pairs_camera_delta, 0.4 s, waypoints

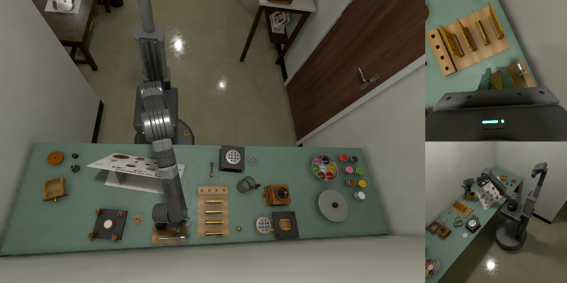R -133 402 994, 31 48 82, -31 87 -40, 22. Base. Camera 2003, 14 -37 -92

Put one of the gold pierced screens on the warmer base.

position x=+130 y=-73 z=+69 rotation rx=+3.2 ry=-8.5 rz=-17.2 | base forward=+0 left=+0 turn_left=+0.0
